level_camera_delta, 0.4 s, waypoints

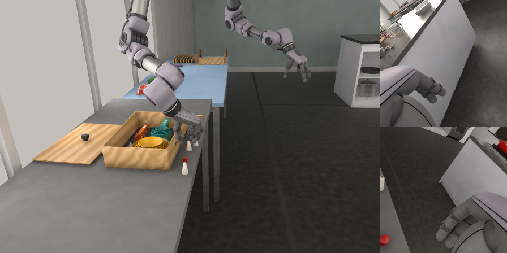R -26 441 941, -2 100 3, 88 0 48, 32, tips 15 23 124, 23 71 125, 5 70 125, -11 40 66, -27 38 59. L 521 362 1470, 0 100 0, -65 0 76, 96, tips 15 10 123, 26 -104 125, 5 -104 125, -11 -40 66, -27 -38 59. Base. Camera 573, -1 38 92, 100 4 0

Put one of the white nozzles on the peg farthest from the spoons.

R486552494496514498501t500502500i500499500m500499500r500500499l500500499 L500500500t500500500i500500500m500501500r500500500l500500500 B500500500
